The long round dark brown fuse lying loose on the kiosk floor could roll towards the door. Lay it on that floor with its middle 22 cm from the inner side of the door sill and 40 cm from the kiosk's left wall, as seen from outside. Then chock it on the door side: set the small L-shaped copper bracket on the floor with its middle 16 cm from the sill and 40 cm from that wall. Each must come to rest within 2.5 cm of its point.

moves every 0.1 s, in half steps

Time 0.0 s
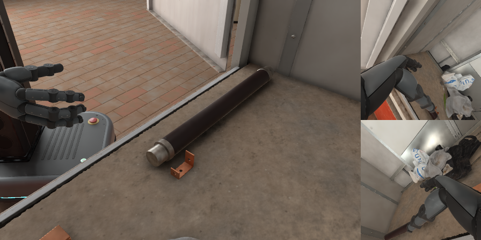C537 R456565363582516556554512417096t517487622i529606624m506607625r482607621e405476338 L508542487512524404405474482096t517513622i529394624m506393625r482393621e395559536

hold
hold
R504500499505504497500
R514500496514508496500
R521500494523512492500
R528498491531516488500
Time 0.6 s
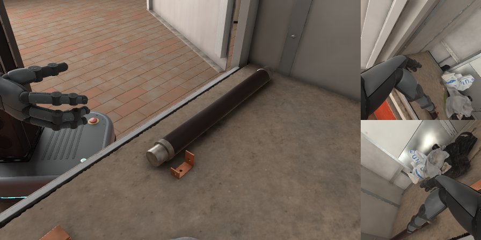C537 R458565363585508552550518416096t517487622i529606623m506607625r482607621e403478337 L508542487512524404405474482096t517513622i529394624m506393625r482393621e395559536

R535498487540520485500
R541498483547524481500
R546500480557526477500
R550502479567528472500
R552504478574530468500
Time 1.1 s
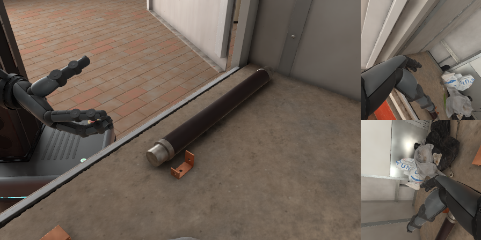C537 R471564357592469525539551423096t517487622i529606623m506607625r482607621e396491337 L508542487512524404405474482096t517513622i529394624m506393625r482393621e395559536

R552508478580532463500
R552514478587532459500e487582517
R554520480593532453500e495588524
R554528487599532448500e499592531
R555536498602530445500e503594538
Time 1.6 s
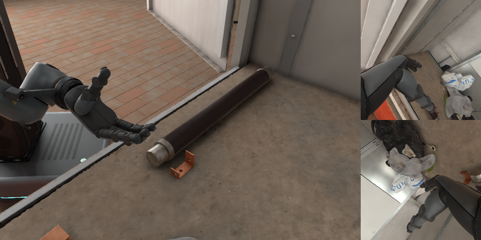C537 R485567349568441457551581470096t517487622i529606623m506607625r482607621e393515343 L508542487512524404405474481096t517513622i529394624m506393625r482393621e395559536

R558544509606530440500e511594547
R560548522608532438500e520590554
R563552540609532436500e528586560
R567554555607532436500e532582568
R571550571607532436500e537574573
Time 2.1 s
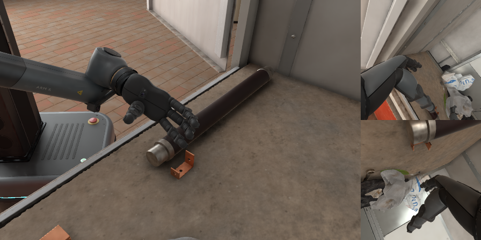C537 R501583355520493402590540516096t517487622i529606623m506607625r482607621e399540359 L508542487512524404405474481096t517513622i529394624m506393625r482393621e395559536

R574544587606534438500e542564577
R575538599603536441500e545556580
R576528610598534445500e545548582
R574516616594534451500e545538582
R571504619588534455500e543528580
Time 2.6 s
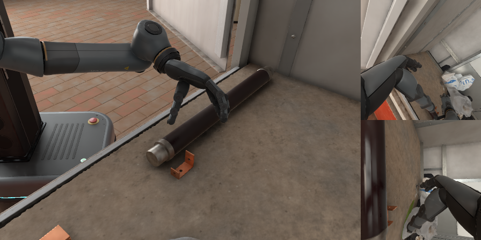C537 R521594384509574433597479490096t517487622i529606623m506607625r482607621e412555382 L508542487512524404405474481096t517513622i529394624m506393625r482393621e395559536

R565496617582532462500e540520575
R557490611576530468500e534514568
R549484602569526472500e529508563
R543480594561524478500e525504555
R534480581551520484500e523502549
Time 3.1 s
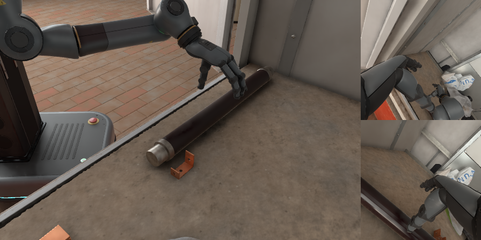C537 R537592416523597492581476446096t517487622i529606623m506607625r482607621e422559401 L508542487512524404405474482096t517513622i529394624m506393625r482393621e395559536

R527480564541516487500e518500539
R521484550532512491500e512500529
R513488533521508494500
R506494516509504497500
hold
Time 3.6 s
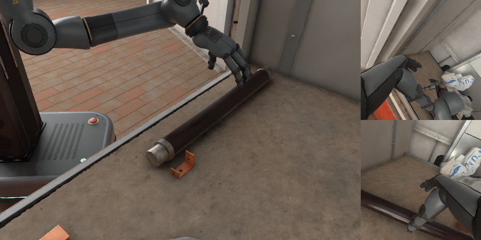C537 R542588429530594514573487433096t517487622i529606623m506607625r482607621e425559408 L508542487512524404405474482096t517513622i529394624m506393625r482393621e395559536

R500500500500500500500
hold
hold
R500514500t500503501i500497501m500496500r500496500e505498485
R501532498t500509502i499491501m500491500r501491500e508496467
R501548496t500511502i499489501m500488500r501489500e513494458
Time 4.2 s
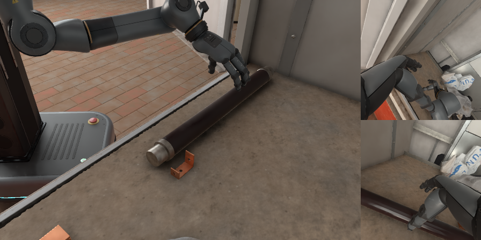C537 R542593429531594514573486433091t517493623i528600625m506601625r483601621e426558405 L508542487512524404405474482096t517513622i529394624m506393625r482393621e395559536

R501558496t500507502i500497501m500497500r500495500e514492460
R501564496t500517502i500492502m500494500r500496500e513492470
R501562496t500502499i500498500m500498500e511494483
R501560496t500509501i500493500m500496500
R499556498t501520499i499488500m500493500
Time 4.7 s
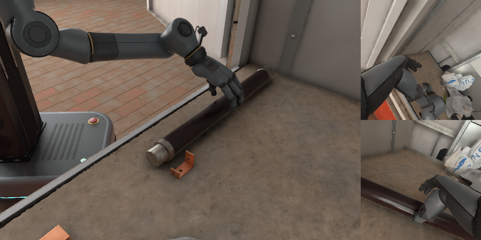C537 R543610428530594514573487433072t517505625i528592626m506594625r483595621e429557399 L508542487512524404405474481096t517513622i529394624m506393625r482393621e395559536

R498546499t500495499i500502499m500499500
R501536498t500502499i500500499m500498500
R503528497t499484498i501508499m500504500
R502518499t500491499
Rt500492499
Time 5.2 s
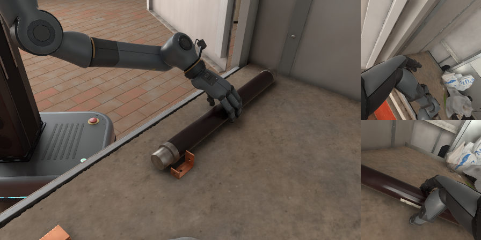C537 R543618428530594515574487433078t517500624i528593625m506594625r483595621e430556400 L508542487512524404405474482096t517513622i529394624m506393625r482393621e395559536

hold
hold
hold
hold
R508500494
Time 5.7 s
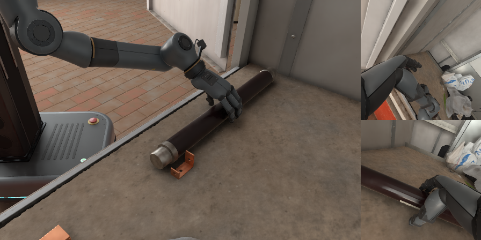C537 R543618428530594515574487434079t517498624i528594625m506595625r483595621e430556400 L508542487512524404405474482096t517513622i529394624m506393625r482393621e395559536

R515500490
R512500493
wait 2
R500498500
Rt500503500i500499500m500497500r500497500
Rt500505500i500497500m500495500r500495500
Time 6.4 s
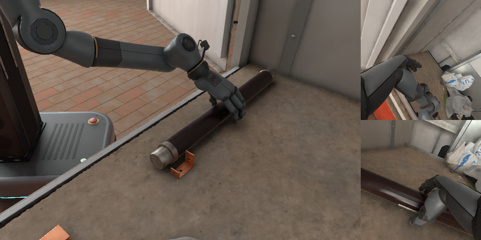C537 R545618427530594515574487434079t517499624i528594625m506594625r483594621e432556401 L508542487512524404405474482096t517513622i529394624m506393625r482393621e395559536

Rt500505500
R500500500t500505500i500497500m500495500r500495500
Rt500505500i500497500m500495500r500495500
Rt500505500i500497500m500495500r500495500
Rt500504500i500497500m500495500r500495500
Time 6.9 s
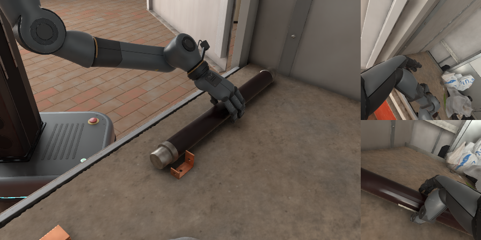C537 R545618426530594515574487434066t517506624i527589625m506587625r484587621e432556400 L508542487512524404405474482096t517513622i529394624m506393625r482393621e395559536

Rt500504500i500497500m500495500r500495500
Rt500504500i500497500m500495500r500495500
Rt500504500i500496500m500495500r500495500
Rt500504500i500496500m500495500r500495500
Rt500504500i500496500m500500499r500495500
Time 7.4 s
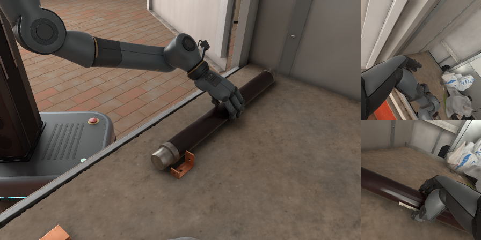C537 R545618426530594515574487434053t517512624i527584625m506580625r484580621e432556401 L508542487512524404405474482096t517513622i529394624m506393625r482393621e395559536

Rt500504500i500496500m500501500r500500499
Rt500499500i500496500r500501500
Ri500495500
Ri500495500
Rt500508499i500496499m500498499r500499500
Rt501523496i499489498m500493498r500497500
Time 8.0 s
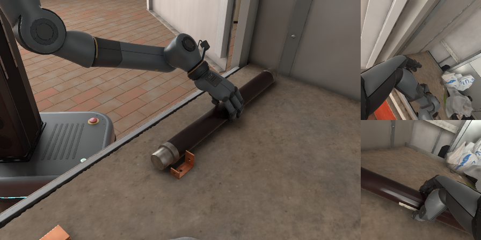C537 R545618426530594515574487434050t517513623i526579625m506580624r484580621e432556401 L508542487512524404405474482096t517513622i529394624m506393625r482393621e395559536

Rt503537491i499481496m500489498r500495499
Rt503538489i498478495m500489498r500494499
Rt504539489i498477495m500488498r500494499
Rm500487497
Rt504538488
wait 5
R500496500
hold
hold
R500494500
R500488500
R498478501
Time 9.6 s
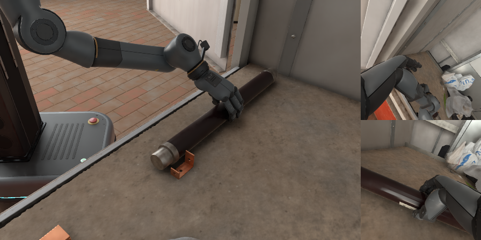C537 R545618427530594515574487433046t516516623i526578625m506579624r485579621e432556401 L508542487512524404405474482096t517513622i529394624m506393625r482393621e395559536

R498464501t505539488i498477495
R496446501
R497430503
R496412501e496498484
R497416495e499498483
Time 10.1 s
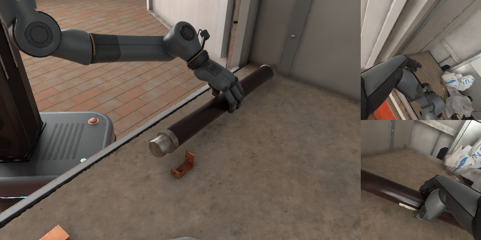C537 R544608426529594515573487433046t515515624i526577625m506578624r485579621e430556398 L509542487512524404405474482096t517513622i529394624m506393625r482393621e395559536

R499432496e501498488
R497454497
R500466500
hold
hold
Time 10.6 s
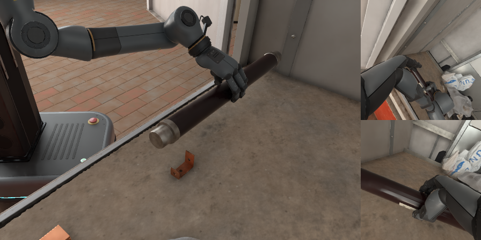C537 R544600425530594515573487433046t516515624i526577625m506578624r485579621e429556397 L509542487512524404405474482096t517513622i529394624m506393625r482393621e395559536

R503482490
R511484478500498500500
R522486461500496500500
R531486451501494498500
R535486444
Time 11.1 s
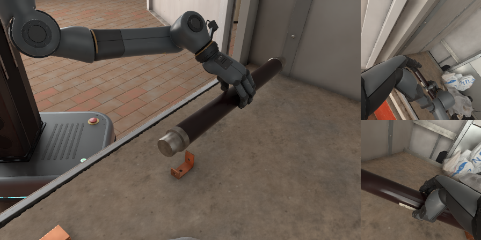C537 R550601418529594516575487435046t516515624i526577625m506578624r485578621e432554394 L509542487512524404405474481096t517513622i529394624m506393625r482393621e395559536

R534492443500496500500
R527500452500496500500
R520510462499496498500e520490487
R513520477e518492495
R506524485e516496503
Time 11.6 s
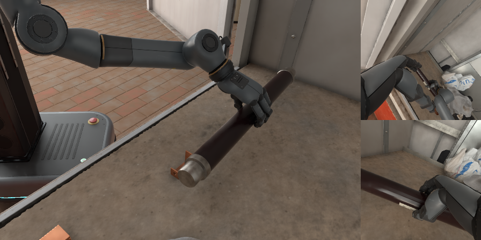C537 R558608406528594517578487438046t515515624i526577625m506578624r485579621e438551391 L509542487512525404405474481096t517513622i529394624m506393625r482393621e395559536

R500526494e512500508
R496522499e510502509
R496516501e508502509
R498508501e508500507
R498498501e508500502
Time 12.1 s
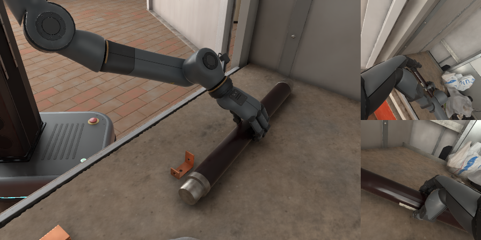C537 R558618405529594517578487438046t516515624i526577625m506578624r485579621e440551394 L509542487512524404405474481096t517513622i529394624m506393625r482393621e395559536

R496490501e504502499
Re500502500
hold
R496490499
hold
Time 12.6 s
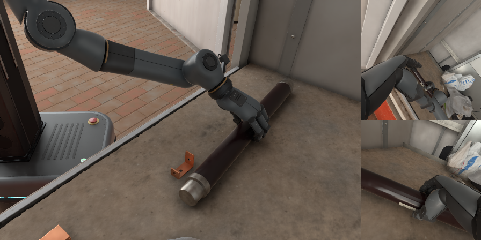C537 R558618405529594517578487438046t516515624i526577625m506578624r485579621e440551394 L509542487512524404405474482096t517513622i529394624m506393625r482393621e395559536

R498502499t503531492i499483496m500491498r500496499
Rt501511499i500494500m500497500r500499500
R496504501t500499500i500501500m500501500r500501500
R496504501t500498500i500501500m500501500r500501500
R496502501t500498500i500501500m500502500r500502500
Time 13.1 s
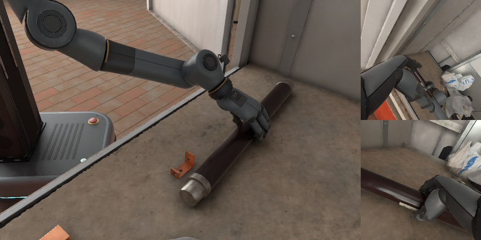C537 R558618405530594517577487438051t516513624i527580625m506580625r484580621e441551395 L508542487512524404405474482096t517513622i529394624m506393625r482393621e395559536

R496496501t500498500i500502500m500502500r500502500
R496488499t500494500i500505500m500505500r499506500
R498470499t501490499i501511499m500511499r499511500
R498456499t501487499i501515499m500516499r499516499
R499452498t501488500i501513500m500514500r499514500e490500476
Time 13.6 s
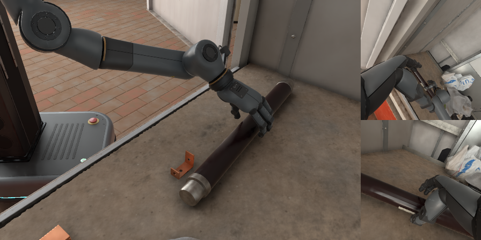C537 R558611405529594516577487438075t516502623i528593625m506594624r483595621e439551393 L508542487512524404405474482096t517513622i529394624m506393625r482393621e395559536

R493454494498496501500i501506500m500507500r499507500
R482452484492486500500m500501500r500500501
R472450475488476499500m500498500r500497500
R463458470485470500500
R461468470485468500500t500501500
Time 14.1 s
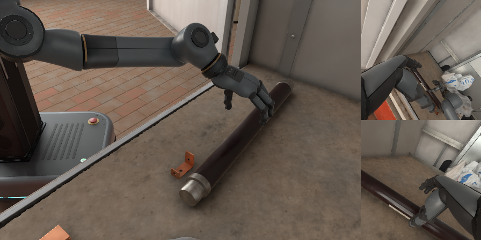C537 R551599399527595512588481456084t517496624i528597625m506597624r483596621e431550380 L508542487512524404405474482096t517513622i529394624m506393625r482393621e395559536

R462482472485466500500
R466492475484466499500
R468496476484468497500e473466442
R468498474486468498500e476462441
R466500473485468500500
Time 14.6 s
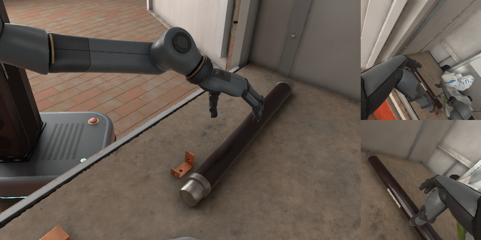C537 R541597392526596506596475488083t517497624i528597625m506597624r483596621e423542363 L508542487512524404405474482096t517513622i529394624m506393625r482393621e395559536

R466500473484468499500
R468498474484466499500
R468498476484466499500
R468498474484468499500
R466500473485468500500
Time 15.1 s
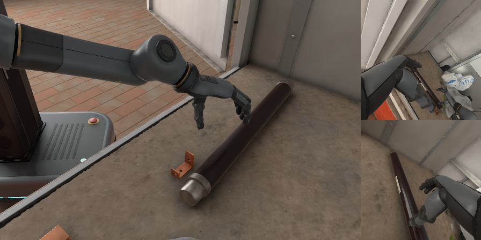C537 R532597385526596498594475523083t517497624i528597625m506597624r483596621e418530351 L508542487512524404405474482096t517513622i529394624m506393625r482393621e395559536

R468498474485468500500
R468498476484468499500
R466500475484468499500
R466500473485466500500
R466502473486466498500
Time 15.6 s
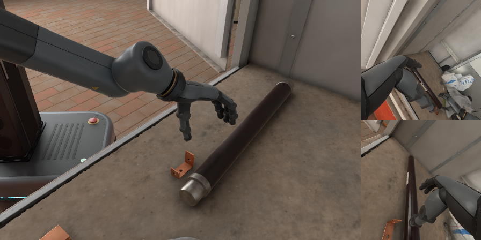C537 R522597377529595492581480555083t517497624i528597625m506597624r483596621e416514342 L508542487512524404405474482096t517513622i529394624m506393625r482393621e395559536

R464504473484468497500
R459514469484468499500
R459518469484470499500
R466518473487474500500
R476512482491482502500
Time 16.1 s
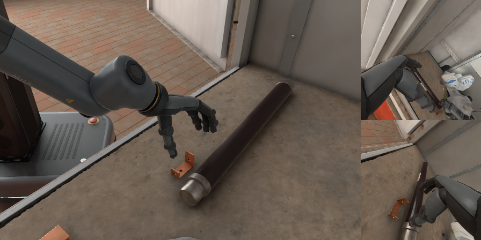C537 R512601370533594488562488577083t517497624i528597625m506597624r483596621e415506339 L508542487512524404405474482096t517513622i529394624m506393625r482393621e395559536

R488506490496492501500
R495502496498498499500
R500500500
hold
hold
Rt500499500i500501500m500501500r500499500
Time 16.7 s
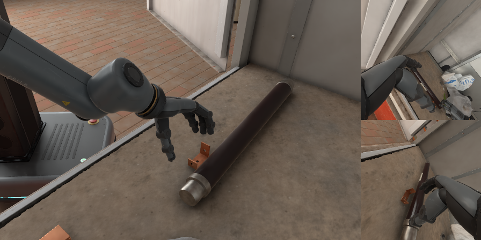C537 R512601369534593487561489579083t517497624i528597625m506597624r483596621e415505339 L508542487512524404405474482096t517513622i529394624m506393625r482393621e395559536

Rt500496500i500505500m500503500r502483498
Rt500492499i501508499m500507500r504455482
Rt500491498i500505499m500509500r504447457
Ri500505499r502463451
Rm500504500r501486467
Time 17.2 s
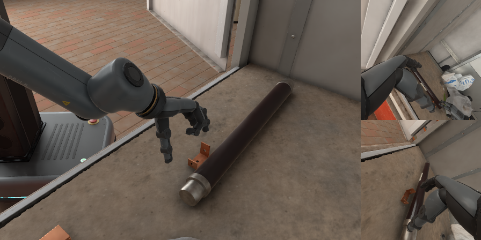C537 R512601369534593487561489579096t516488622i529605624m506606625r487540577e415505339 L508542487512524404405474482096t517513622i529394624m506393625r482393621e395559536

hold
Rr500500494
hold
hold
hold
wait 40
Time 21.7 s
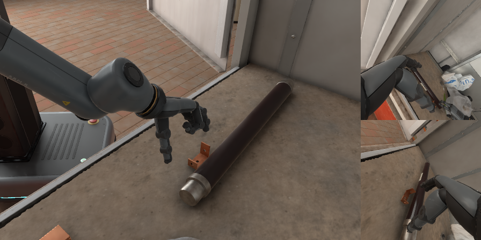C537 R512601369534593487561489579096t516487622i529606623m506607625r487540567e415505339 L508542487512524404405474482096t517513622i529394624m506393625r482393621e395559536

R509504513496498499500t500511502i500496501m500496500
R521508529492498498500t500512502i499491501m500491500
R531512543488498497500m500488500
R534516548487498496500i499494500m500495500
R527528535489498495500t500501500i500498500m500501500
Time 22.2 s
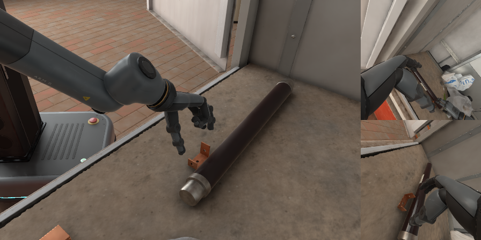C537 R518604377536591480559494580082t517499624i528597624m506596625r487540567e420510341 L508542487512524404405474481096t517513622i529394624m506393625r482393621e395559536

R518542518t500507501i500496501m500498500r500500499
R509548505498500499500t501500500i500498500
R507546498t500499500
R503542497
R501534498
